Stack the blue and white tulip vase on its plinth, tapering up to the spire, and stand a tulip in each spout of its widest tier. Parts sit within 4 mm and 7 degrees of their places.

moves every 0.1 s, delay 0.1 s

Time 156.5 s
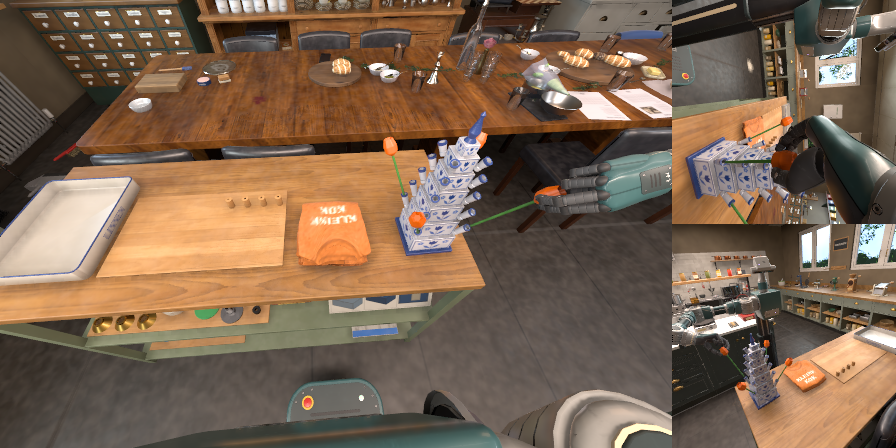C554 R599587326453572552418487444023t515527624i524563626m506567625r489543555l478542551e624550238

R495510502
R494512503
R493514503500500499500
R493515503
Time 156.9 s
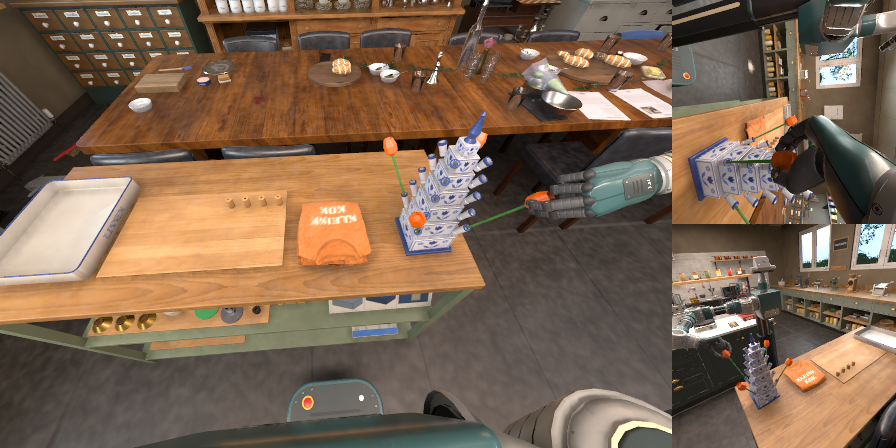C554 R597592327453572551418487444023t515527624i524563626m506567625r489543555l478542551e624551240

R495511502
R497505501
hold
hold
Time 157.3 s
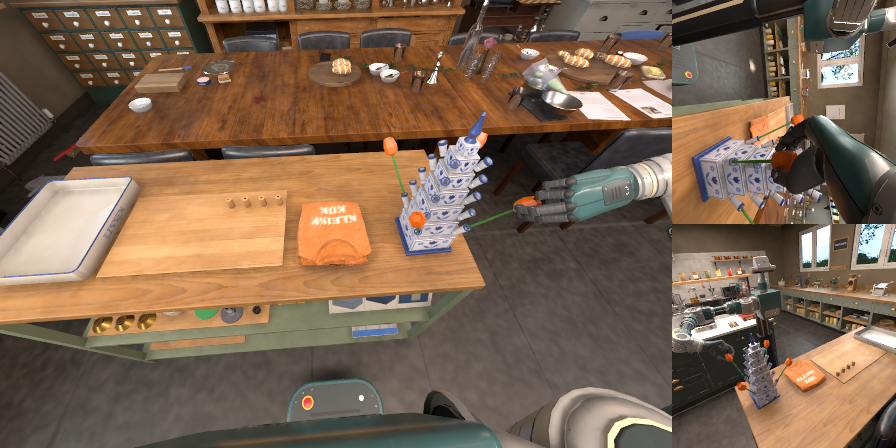C554 R595596328453572551418487444023t515527624i524563626m506567625r489543555l478542551e624551241

R499499498
hold
hold
R499499498
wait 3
R499500499t501509498i499494498m500496499
R498501499t501500500i500499500m500499500
R498501499t500499500i500501500m500501500
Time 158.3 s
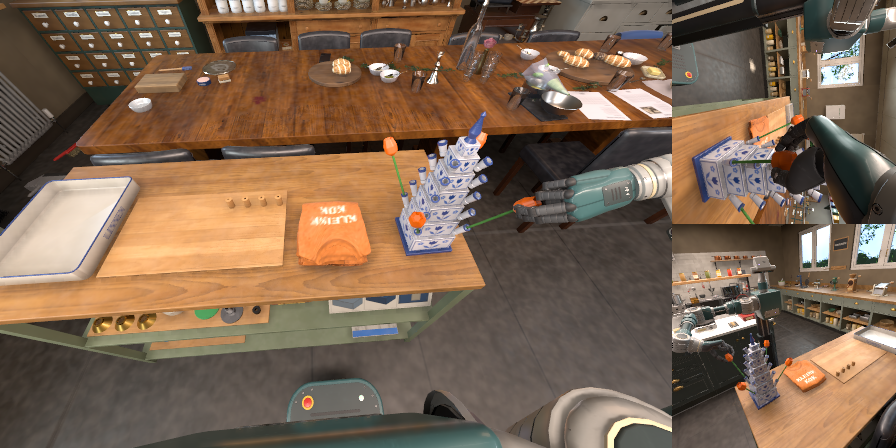C554 R596596328453572551418487444024t515526625i524563626m506567625r489543555l478542551e624551241

Rt500499500i500502500m500502500
R499499499t500499500i500502500m500503500
R500498498t500498500i500503500m500503500
R501492497t500493500i500510500m500508500r500498504l500499503
